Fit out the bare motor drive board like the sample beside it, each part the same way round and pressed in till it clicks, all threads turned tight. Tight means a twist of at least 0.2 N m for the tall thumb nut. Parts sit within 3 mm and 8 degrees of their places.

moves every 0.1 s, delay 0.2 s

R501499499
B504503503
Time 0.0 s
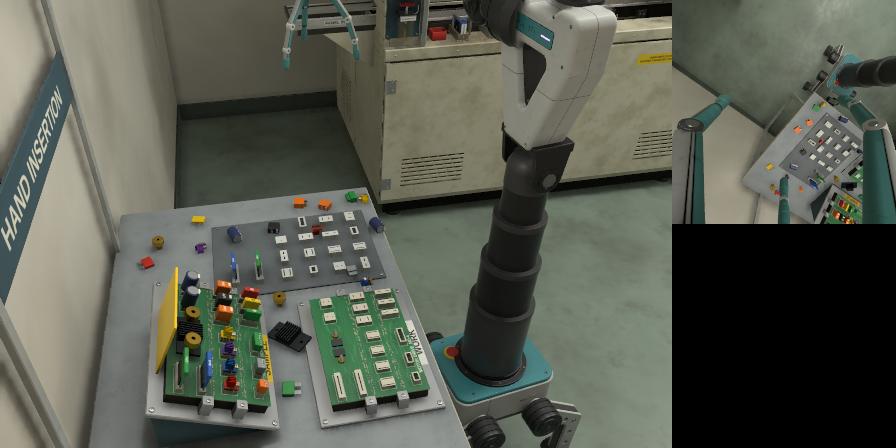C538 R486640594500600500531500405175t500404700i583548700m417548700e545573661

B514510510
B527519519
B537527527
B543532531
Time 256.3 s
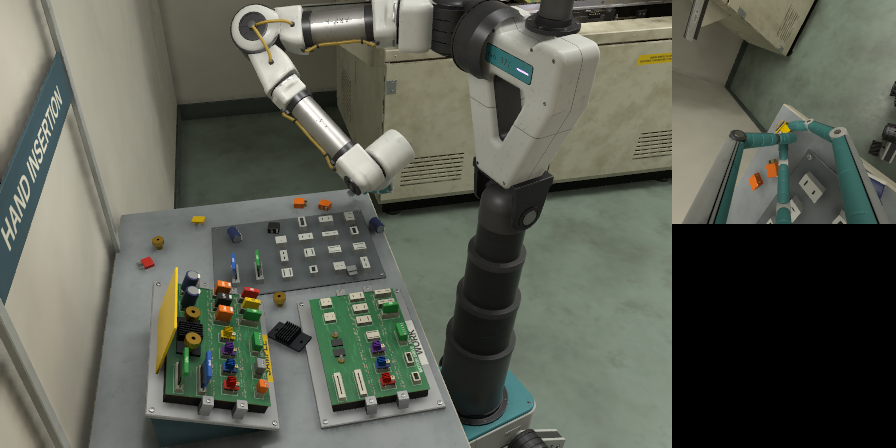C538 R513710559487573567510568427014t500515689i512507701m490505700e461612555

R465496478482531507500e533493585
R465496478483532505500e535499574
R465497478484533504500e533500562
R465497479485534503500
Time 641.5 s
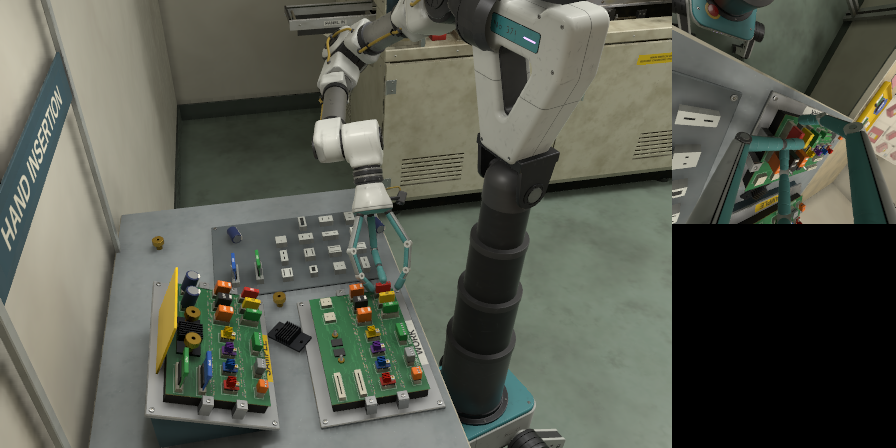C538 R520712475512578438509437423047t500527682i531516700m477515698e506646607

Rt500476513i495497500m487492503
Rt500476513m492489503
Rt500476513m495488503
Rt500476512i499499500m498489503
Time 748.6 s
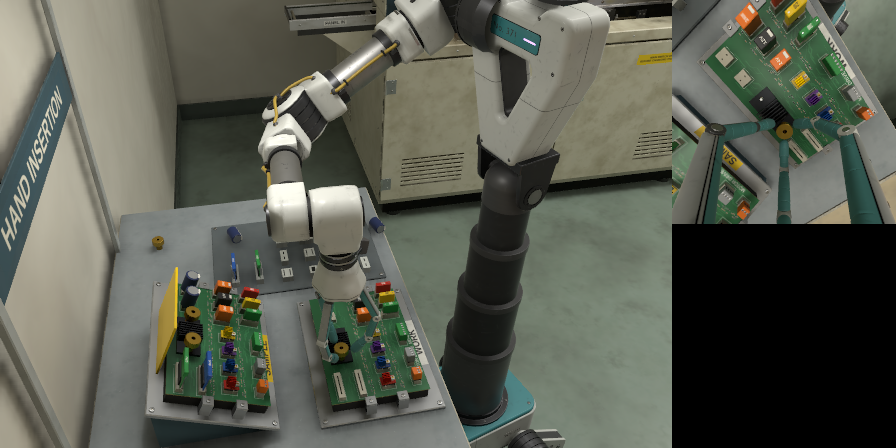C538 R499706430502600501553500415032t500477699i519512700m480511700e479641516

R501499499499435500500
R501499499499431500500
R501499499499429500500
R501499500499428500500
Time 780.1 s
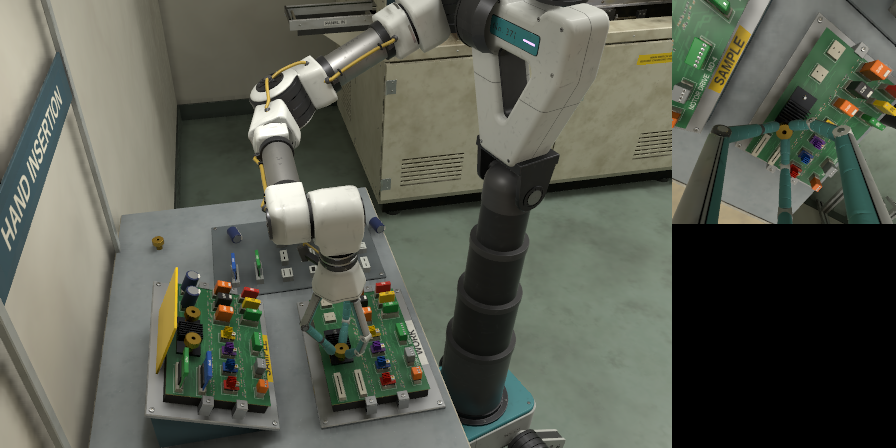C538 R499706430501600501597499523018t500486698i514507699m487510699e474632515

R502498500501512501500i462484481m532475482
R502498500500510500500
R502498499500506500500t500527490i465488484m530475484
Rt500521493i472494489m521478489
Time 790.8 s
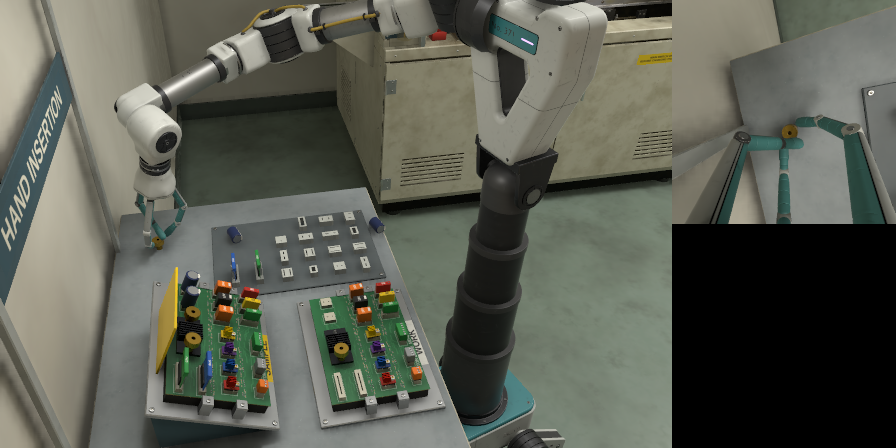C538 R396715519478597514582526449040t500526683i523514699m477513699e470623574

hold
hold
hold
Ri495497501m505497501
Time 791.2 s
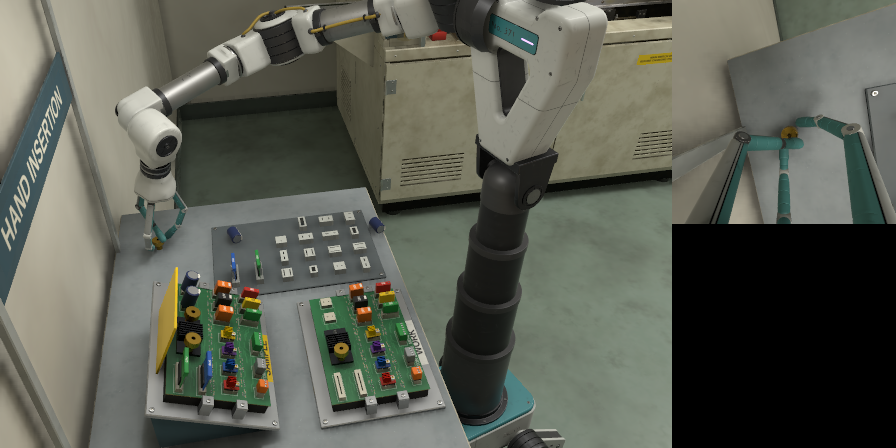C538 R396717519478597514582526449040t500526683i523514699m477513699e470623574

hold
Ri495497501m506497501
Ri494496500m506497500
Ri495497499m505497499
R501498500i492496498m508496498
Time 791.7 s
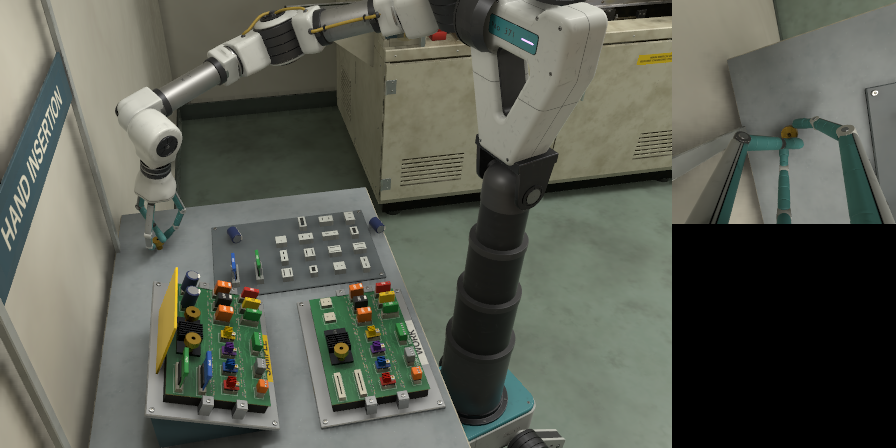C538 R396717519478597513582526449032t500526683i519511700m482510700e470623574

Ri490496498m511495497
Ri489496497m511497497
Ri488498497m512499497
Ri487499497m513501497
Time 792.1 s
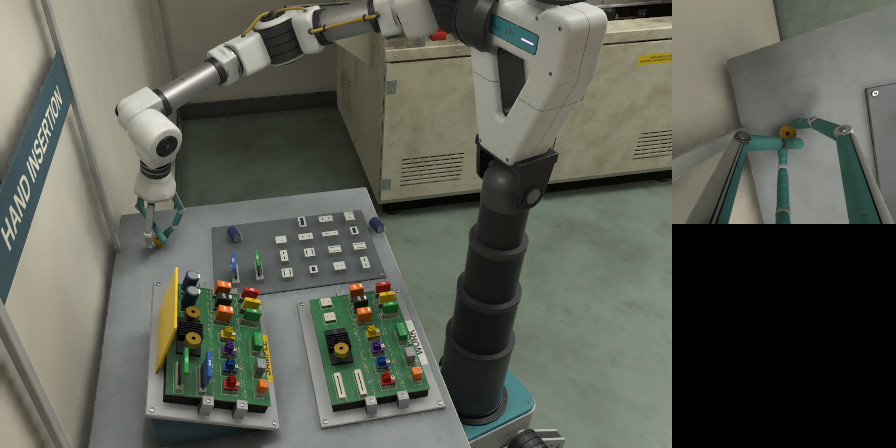C538 R396717519478597514582526449029t500526683i517508701m484507700e470623574

Ri486501497m513502497
hold
hold
R502494499
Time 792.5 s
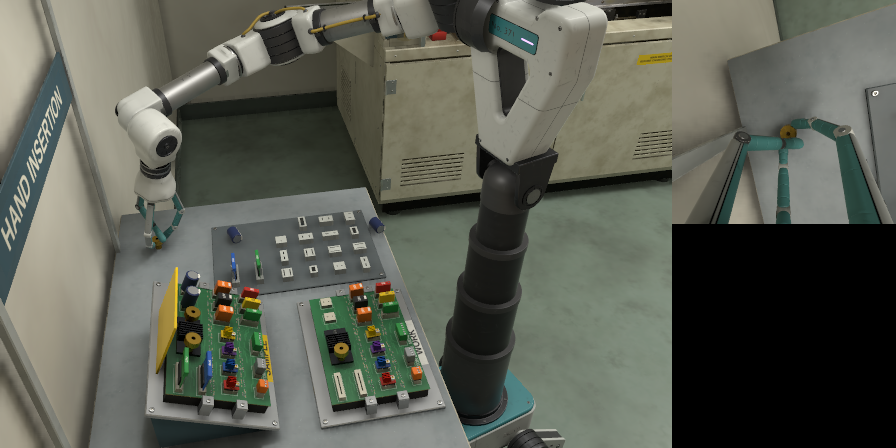C538 R396717519478597513582526449029t500526683i517510701m484508700e470623574

R502491499
R502487499
R502487500
R501489500
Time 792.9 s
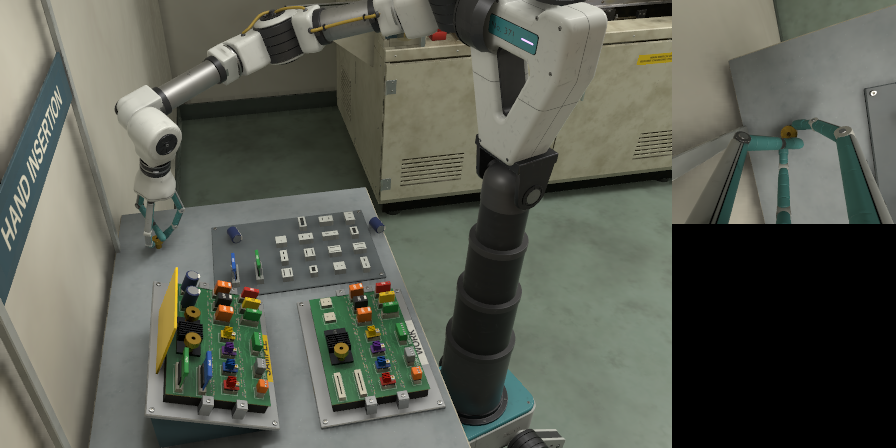C538 R396715519478597513582526449030t500526683i516511701m484508701e470623574

hold
hold
hold
hold
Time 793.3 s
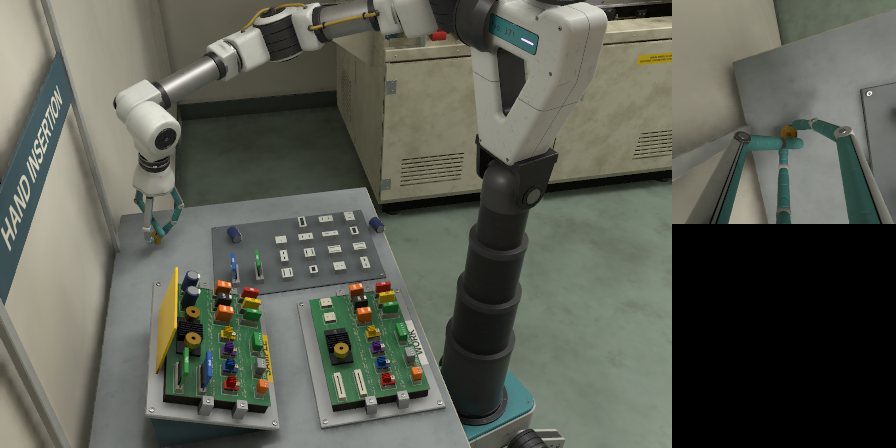C538 R396713519478597513582526449030t500526683i516511701m484508701e470622575

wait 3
R503493500500495499500
R504488500500490498500
R505487500500483497500
R505491499500477496500
R506496499499472496500
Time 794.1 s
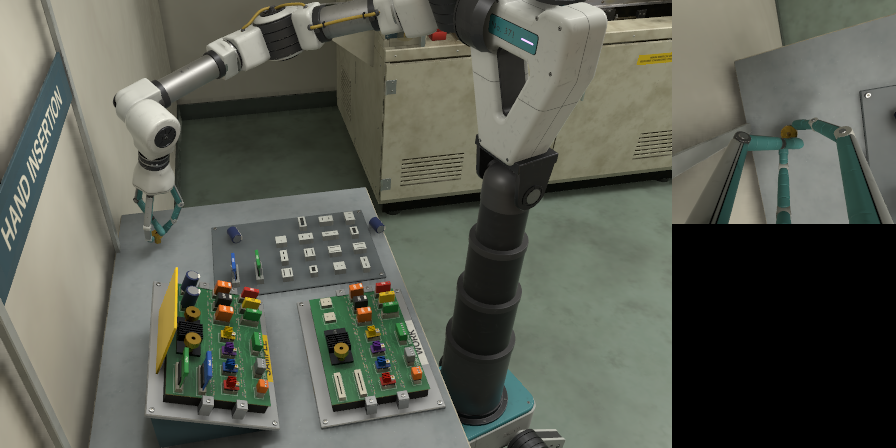C538 R396711519478597513585525453030t500526683i516511701m484508701e470621576

R507499499499469496500
R508499499499467496500
R508499499499465497500
R507499499499465498500
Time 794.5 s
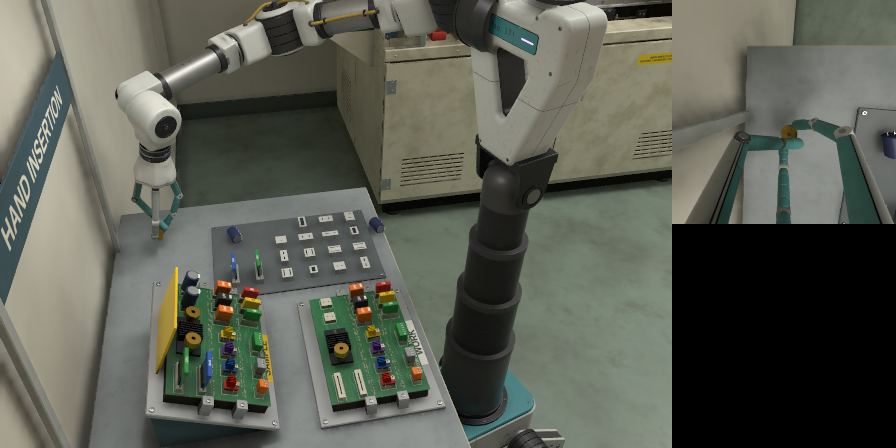C538 R397710519480598506595521478030t500526683i516511701m484508701e471620579

R507499499498465498500
R508499499498465499500
R508499500498465500500
R508499499498465501500
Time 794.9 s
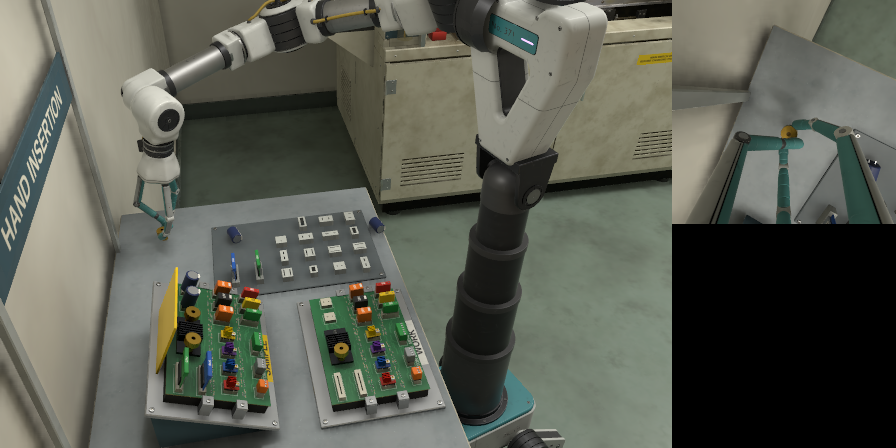C538 R400710518482598498597518515030t500526683i516511701m484508701e473620583

R507499499497466502500
R507499499497467502500e505499510
R507499499497468502500
R507499499498470503500
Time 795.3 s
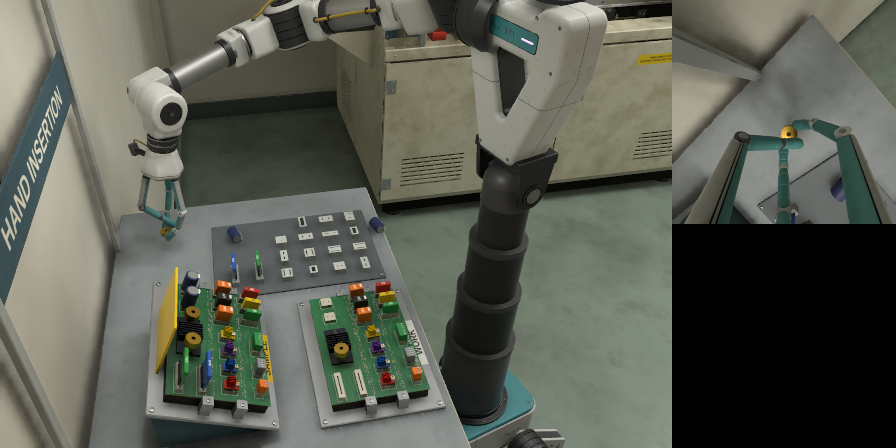C538 R402710517485598489584519550030t500526683i516511701m484508701e475620587

R506499500498472503500
R506500500498475504500
R505502499498478504500
R505510499498484503500
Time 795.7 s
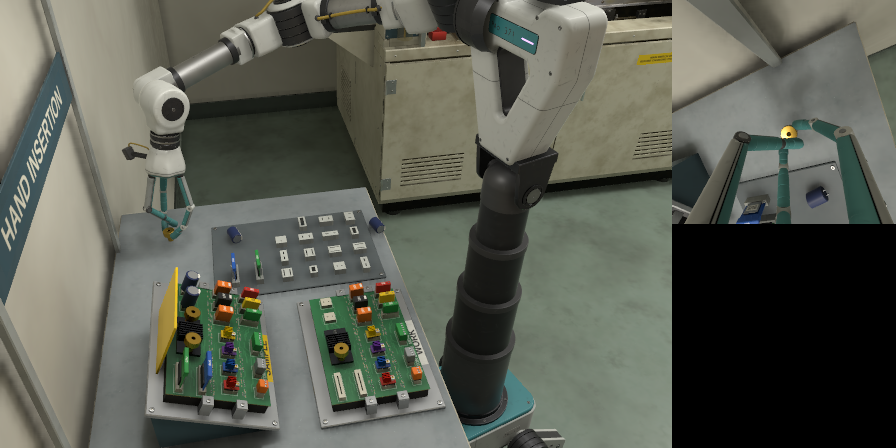C538 R404711517487597482562522575030t500526683i516511701m484508701e476619590

R504518499499490501500
R502517500
R501511499
hold
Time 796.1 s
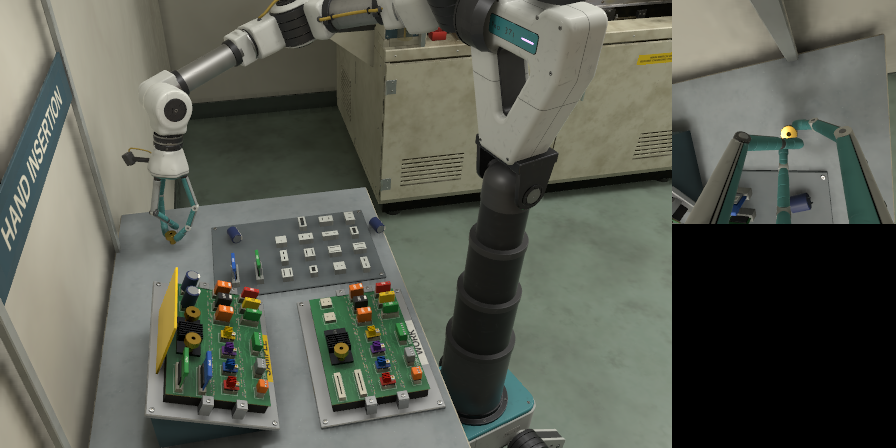C538 R405713516488597477545526585030t500526683i516511701m484508701e478621592

R502500499500500501500
hold
hold
hold
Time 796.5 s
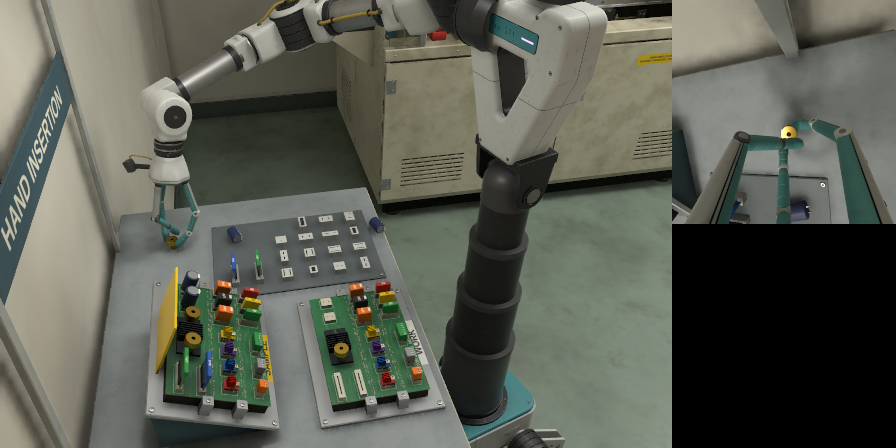C538 R405717516489597477544526586030t500526683i516511701m484508701e477622591

Ri505503500m494504500
Ri506504500m495503500
Rm495503499
Ri504502500m495503500
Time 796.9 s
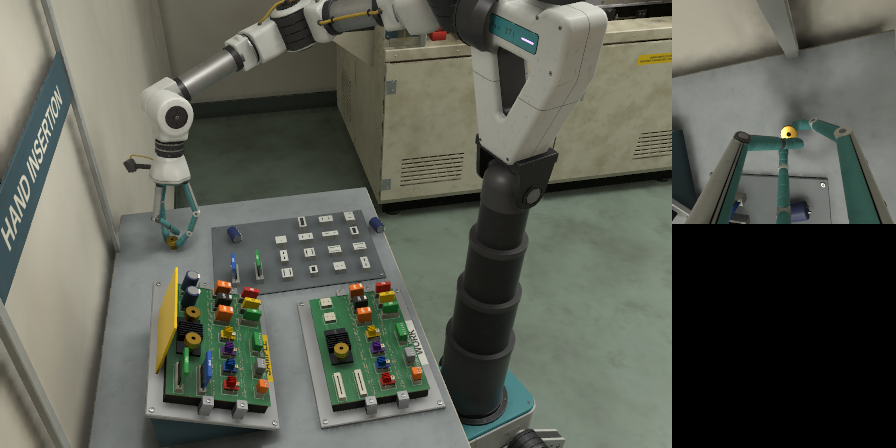C538 R405717516488597477544526586031t500526683i517512701m483509701e478622591

Ri501499499m497502500
Rm499501500
hold
hold
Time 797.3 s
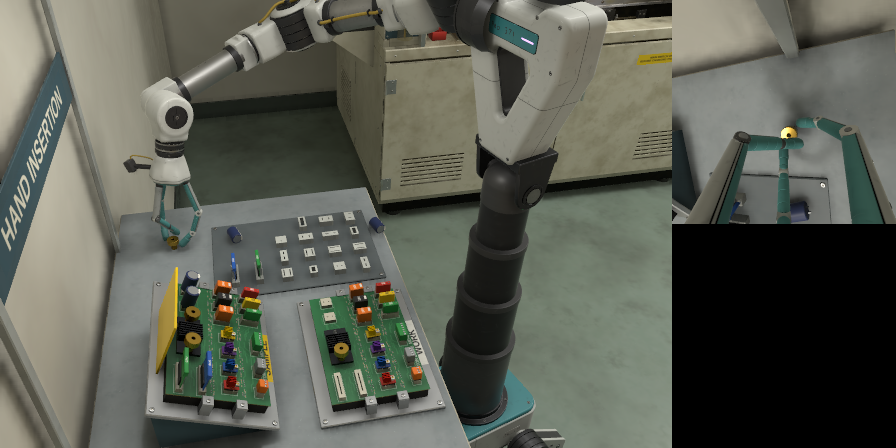C538 R405717516488597477544526586040t500526683i522514700m477513700e478622591

hold
R501495500504497499500
R501492500508494497500
R501488499511492496500
R502487499513490495500
R502486499513490495500
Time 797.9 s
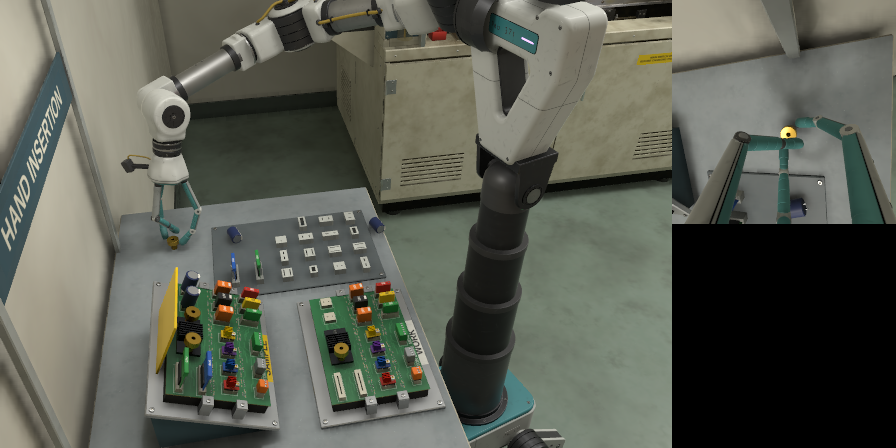C538 R405716517490597479542523588040t500526683i522514700m477513700e477622589

R501486500512491495500
R501488500510492496500
R501490500509494496500
R502493500
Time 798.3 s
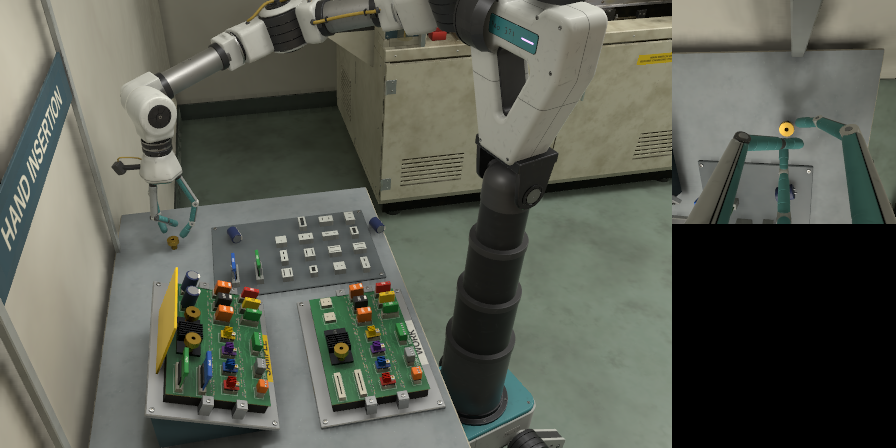C538 R405712517497600494532507594040t500526683i522514700m477513700e472620582

hold
R502498500501499500500
hold
hold
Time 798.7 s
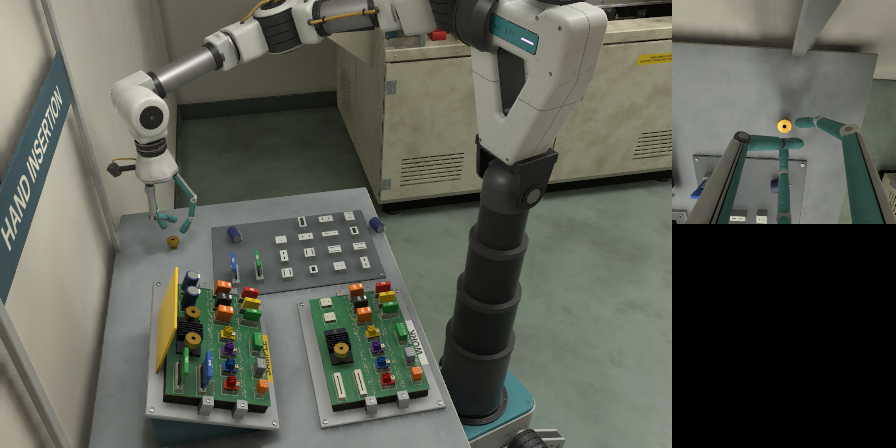C538 R406710518500600500528500596040t500526683i522514700m477513700e470618578

Rt500490506i499498499m502499499
hold
Rt500490506
Rt500490505m501500500
Rt500489505
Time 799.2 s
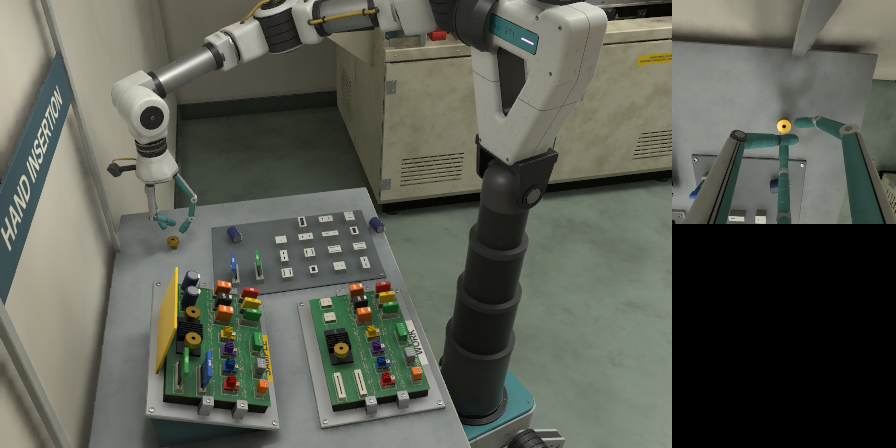C538 R406710518500600500528500596031t500516688i521512699m478512699e470618578

Rt500489505
Rt500490504
Rt500490503
Rt500492502
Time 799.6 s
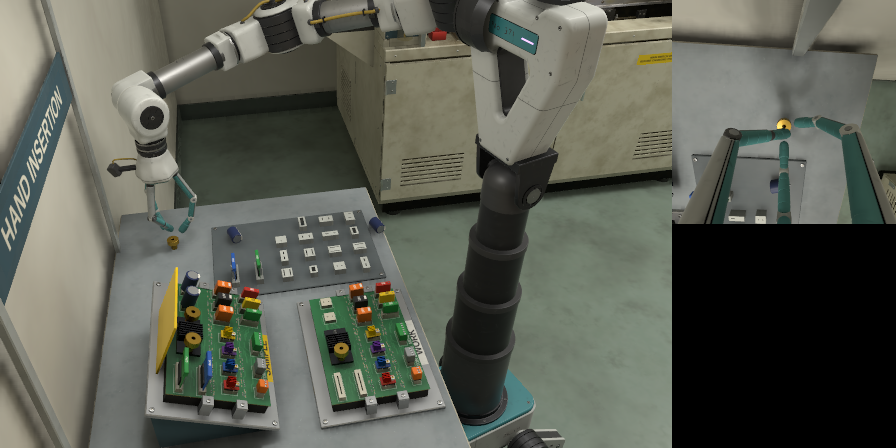C538 R406710518500600500528500596022t500503695i521512699m479512699e470618578

Rt500492502
Rt500492501
Rt500492501
Rt500492501
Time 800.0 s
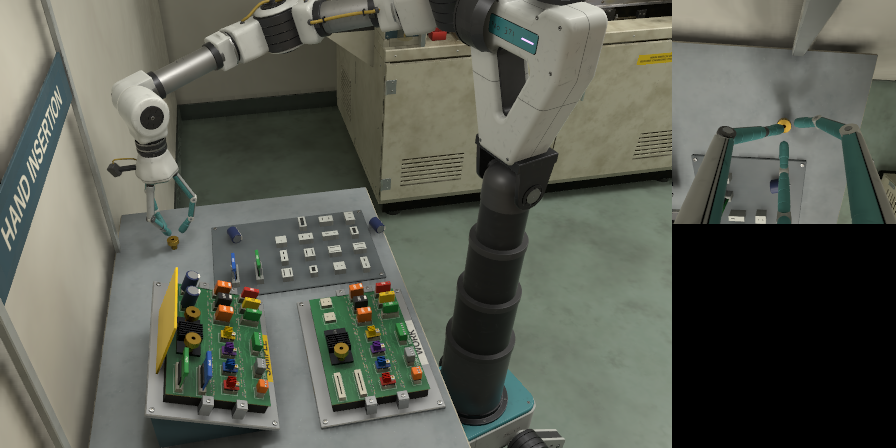C538 R406710518500600500528500596025t500492698i521512699m479512699e470618578

Rt500492501
Rt500492501
Rt500493501
hold
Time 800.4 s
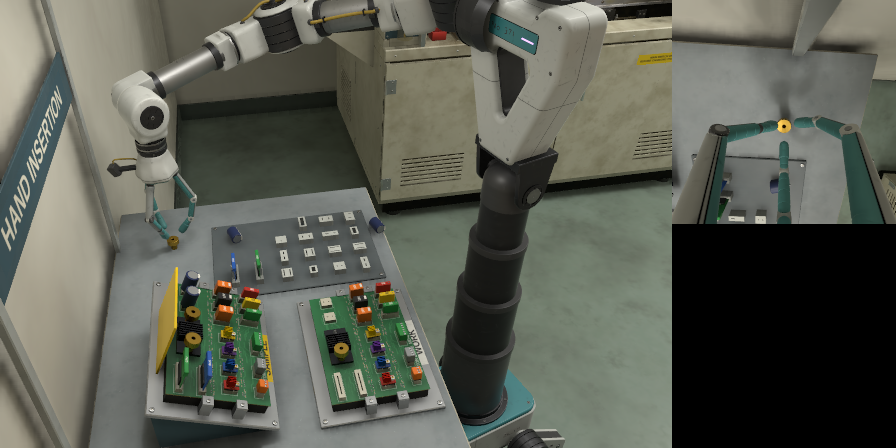C538 R406710518500600500528500596032t500481699i521512699m479512699e470618578

hold
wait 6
R502503500
R502508500
R502513500
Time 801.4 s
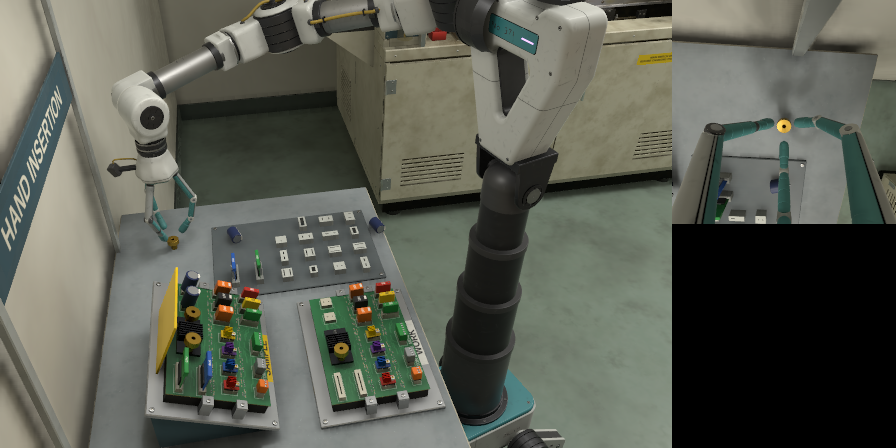C538 R406710518500600500528500596036t500476700i521512699m479512699e470618578

R502514500501499500500
R502512500
R502509500
R502505500500500500500
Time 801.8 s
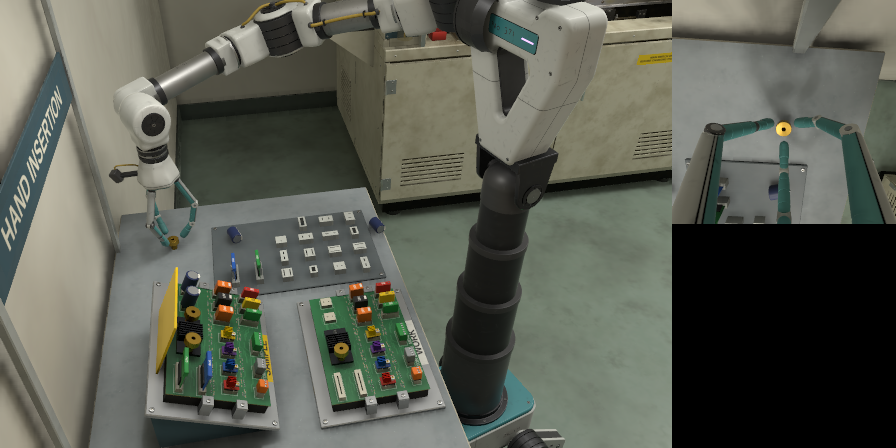C538 R406715518500600500527500596036t500476700i521512699m479512699e470620577

hold
hold
hold
Rt500506501i495498501m505497501
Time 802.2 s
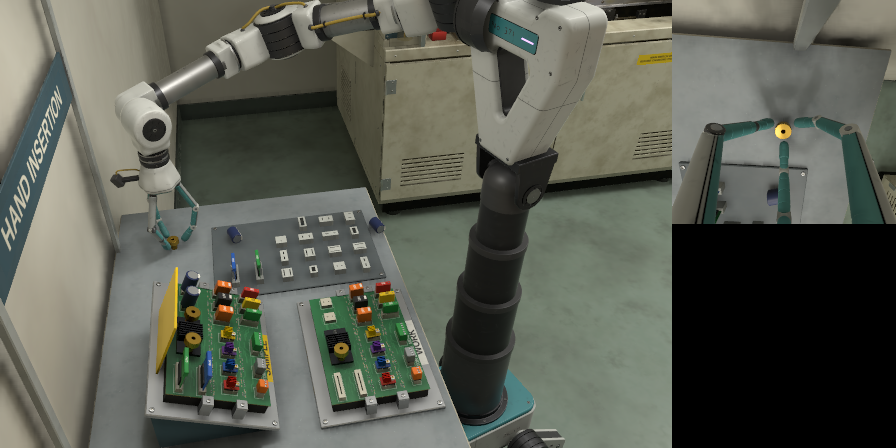C538 R406717518500600500527500596036t500476700i521512699m479512699e470621576

hold
Rt500506500i495497501m505497501
Rt500506499i494496499m506496499
Ri495497499m505497499
Rt500508499i495497499m506496499
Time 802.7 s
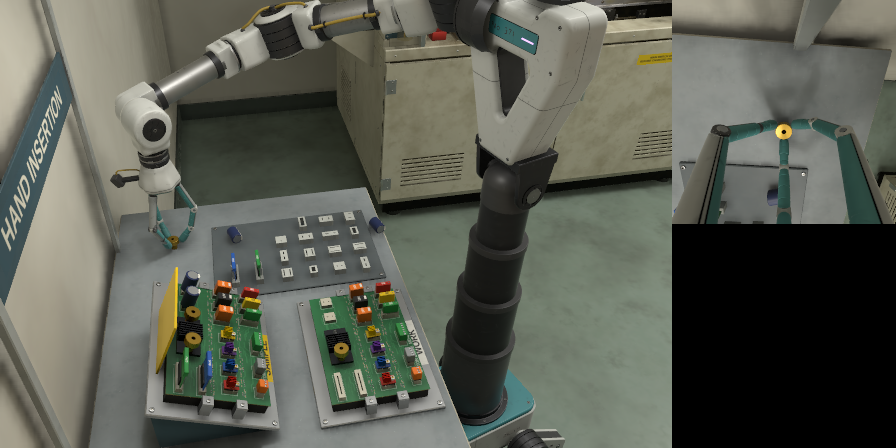C538 R406717518500600500527500596024t500482700i516509700m484509700e470621576

Rt500509498i492496499m508495498
Rt500510497m508494497
Rt500510497i491494498m509493497
Rt500510497i491493497m509492497
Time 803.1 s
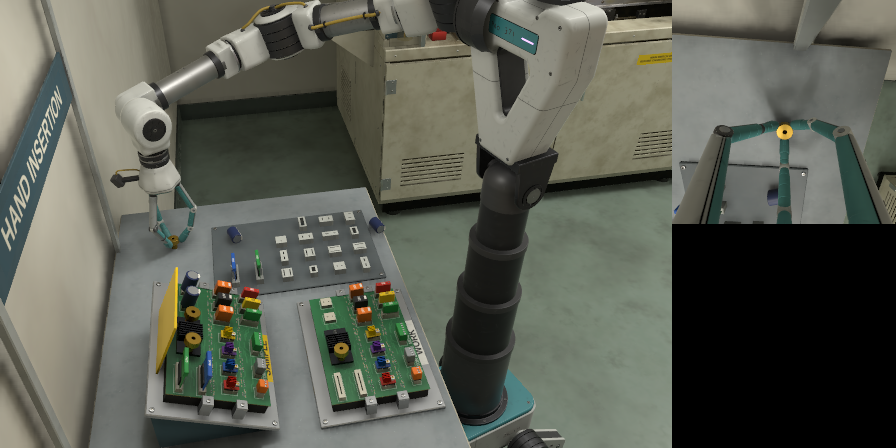C538 R406717518500600500527500596021t500485700i515509701m485509701e470621576

Rm508491497
hold
hold
R501498499
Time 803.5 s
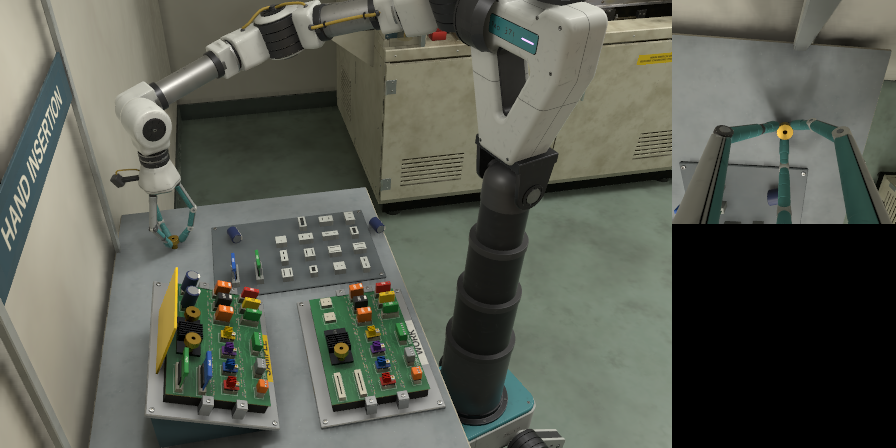C538 R406717518500600500527500596020t500486700i515509701m485509701e470621576

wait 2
Rt500503499i495496498m506496498
Rt500504498i495495497m509495497
Rt500505498i494494497m510495497
Rt500508497i492493497m510494497
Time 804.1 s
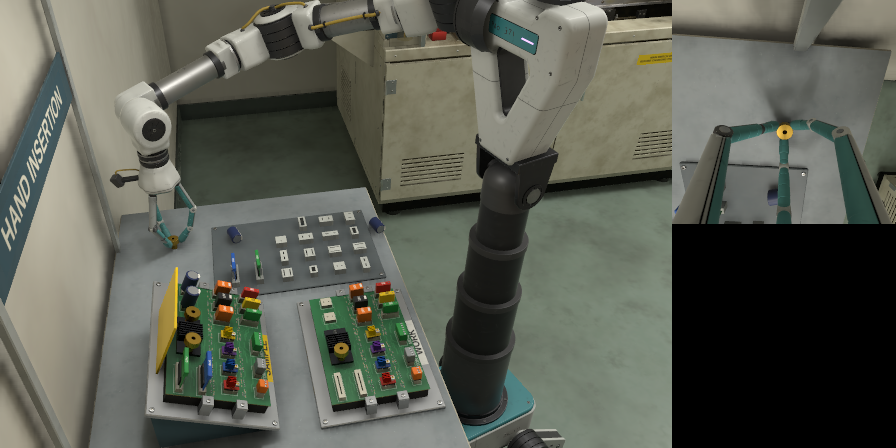C538 R406717518500600500527500596020t500485700i515509701m485509701e470621576

Rt500510497i491494497
Rt500511497i490495497m509492497
hold
R502498500
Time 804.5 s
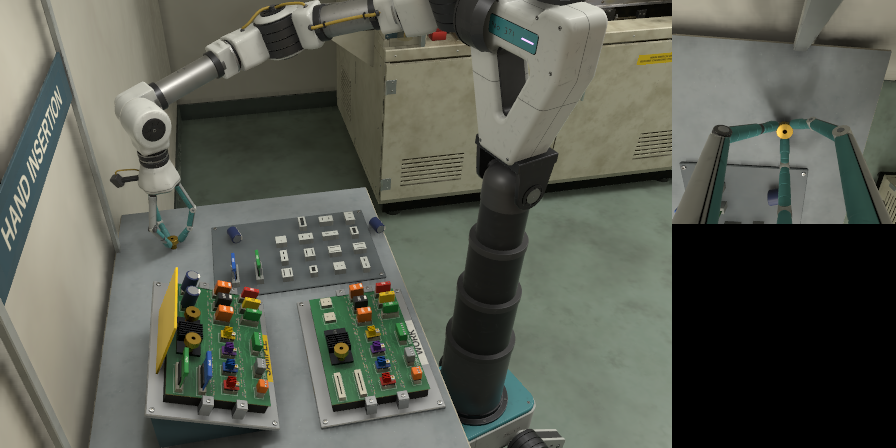C538 R406717518500600500527500596020t500485700i516508701m486509701e470621576

hold
hold
R502494500
R502490499
R501487499
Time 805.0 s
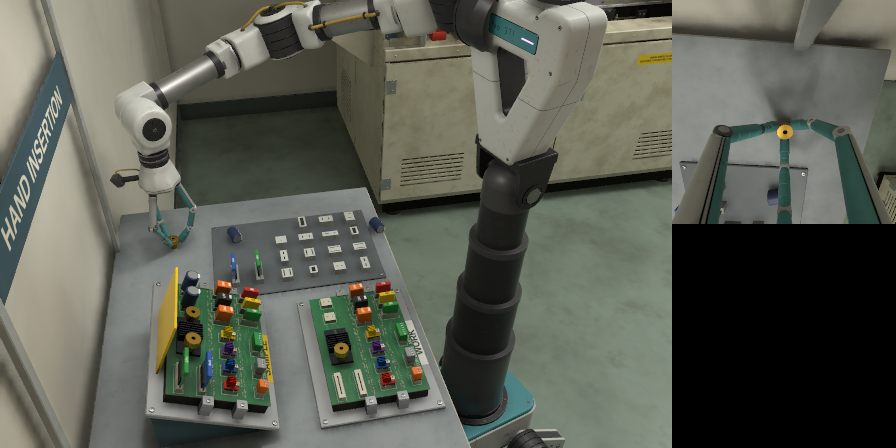C538 R406717518500600500527500596020t500486700i515509701m486509701e470621576

R501487500
R501490500
hold
hold
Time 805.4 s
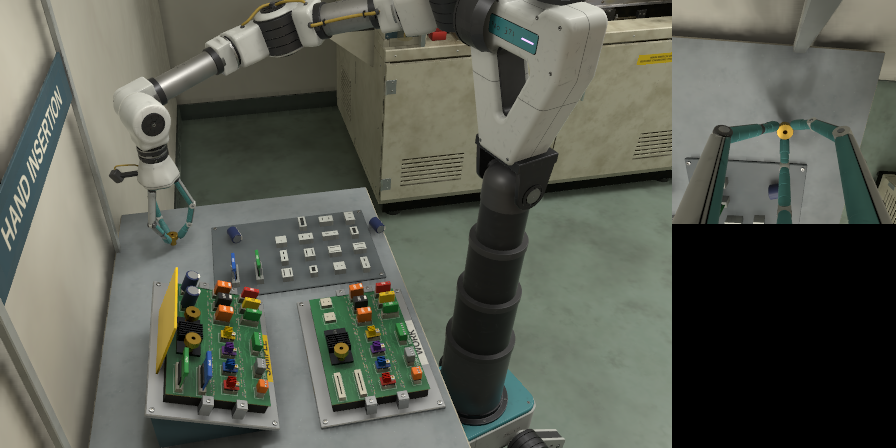C538 R406714518500600500527500596020t500486700i515509701m486509701e470620577

R502497499
hold
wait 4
R502481499
R504465498500497500500
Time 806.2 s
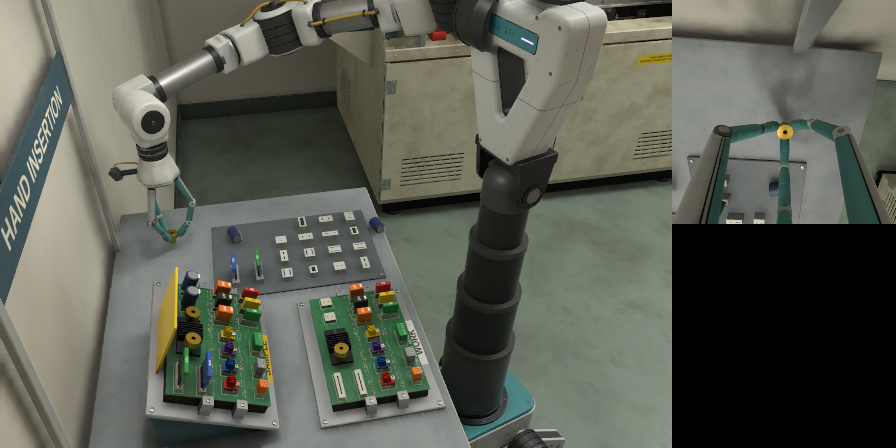C538 R406713518500600500527500596020t500486700i515509701m486509701e470619577

R514461489500488500500
R526470480500477500500
R535481472500469500500
R539488469500465500500
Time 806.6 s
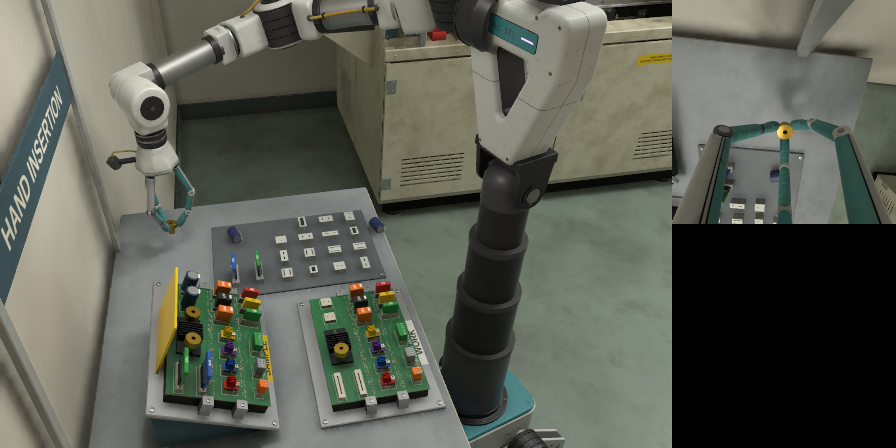C538 R408704517500600500521500598020t500486700i515509701m486509701e470616579

R540492468500464500500
R541493467500463500500
R541494467500463500500
R541494467500463499500
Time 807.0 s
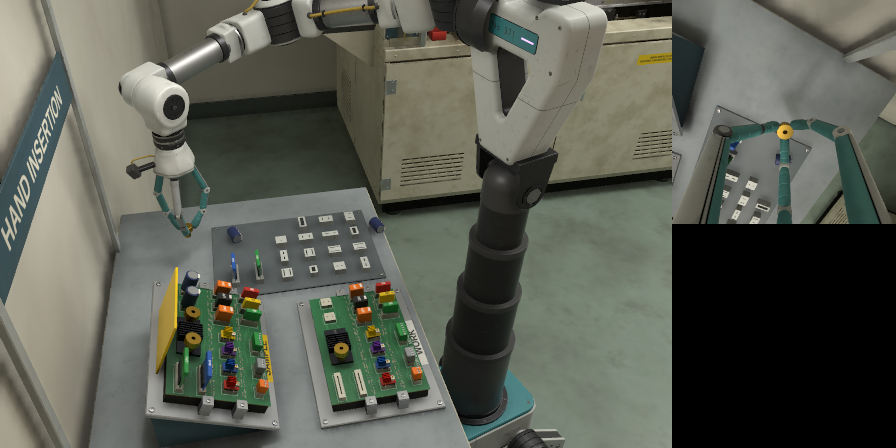C538 R420700507500600500483500599020t500486700i515509701m486509701e470615580

R541494468500463499500
R540493468500463499500
R540493467500463500500
R540493467500464500500
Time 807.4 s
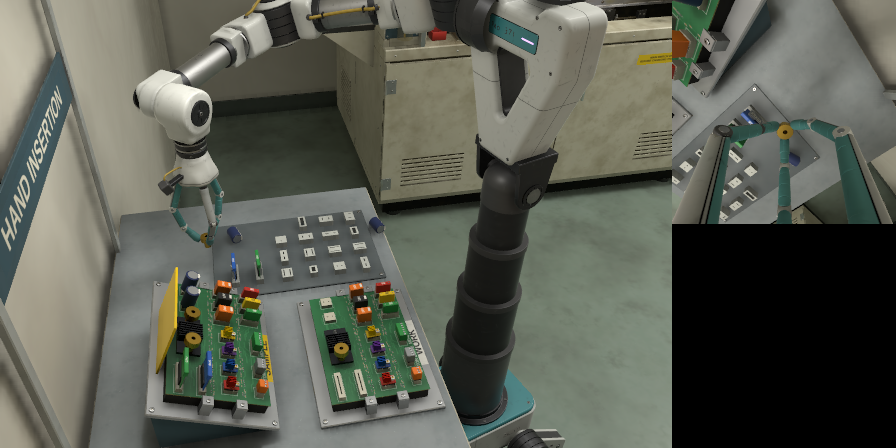C538 R432699497500600500445500583020t500486700i515509701m486509701e469615578

R541494467499464500500
R541494467499464499500
R541494468500463499500e494499482
R540494468500463500500e493497478
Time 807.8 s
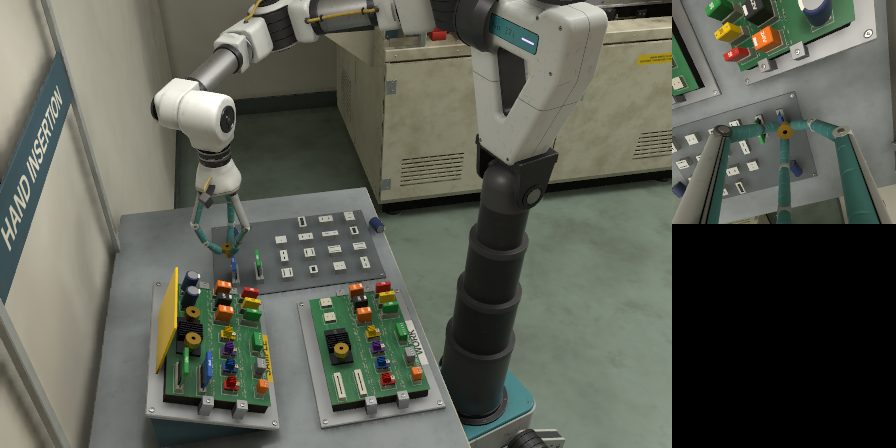C538 R445697487500600500416500555020t500486700i515509701m486509701e467615573

R540494468500463500500
R540494468500463500500
R541494468500463500500
R540494468500463500500
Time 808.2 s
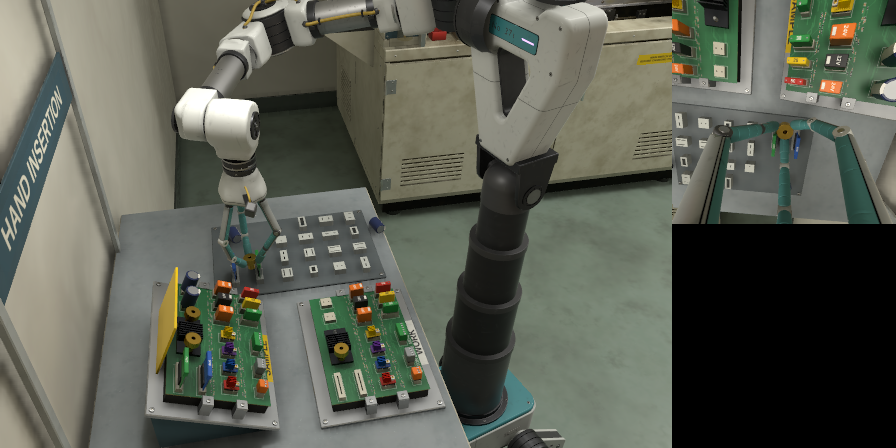C538 R457696477500600500401500517020t500486700i515509701m486509701e465615566

R540493467500463500500
R540494467500464500500
R541494467500464500500
R541494468500463500500
